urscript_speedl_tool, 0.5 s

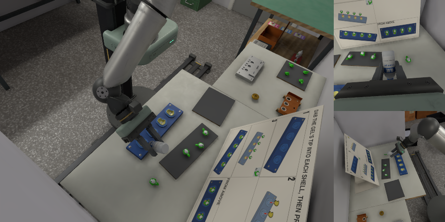R 29 577 277, 67 54 -50, -60 0 -80, 29. Base. Camera 636, 8 81 58, 99 -10 0

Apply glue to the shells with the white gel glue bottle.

speedl(in_tool([0.036, 0.022, -0.044, 0.04, 0.05, 0.56]), a=5)
rq_move(194)
set_base([0.000, 0.000, 0.000])
